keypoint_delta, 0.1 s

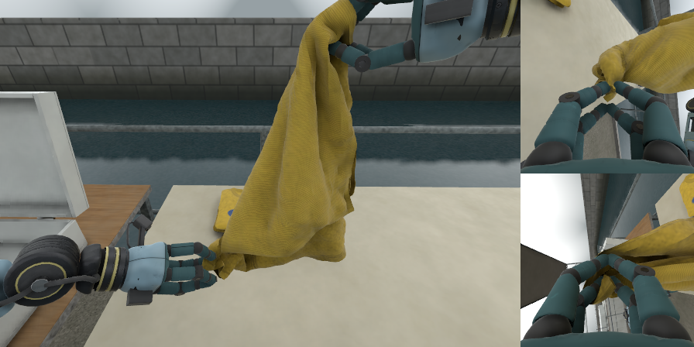R 96 15 341, -80 21 57, 17 98 -13, 0, tips 19 -3 131, 19 6 133, -19 7 133, -19 -7 133. L -95 374 281, 79 50 36, 58 -80 -15, 1, tips 19 15 129, 19 -2 130, -19 -6 131, -19 6 131. Base. Head 0 32. Camera 614, 0 52 85, 100 0 0

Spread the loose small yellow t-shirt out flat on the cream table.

R500500500500495500501504499t500522486i500464474m500463474r500537474 L500500500531456492469544508t500525502i500466502m500473501r500530501
